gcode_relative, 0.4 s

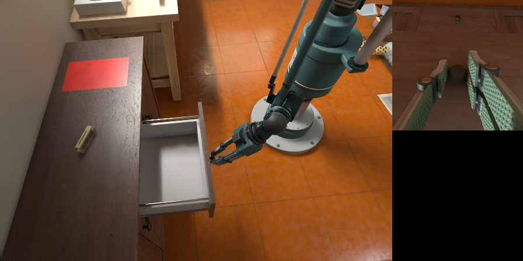R 669 550 667, 65 0 -76, -1 100 0, 34. Camera 782 995 1617, -3 -53 -85, -100 10 -2

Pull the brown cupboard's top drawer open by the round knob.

G91 G1 X-1.8 Y0.2 Z1.2 A-0.1 B-0.1 C-0.5 S73.9
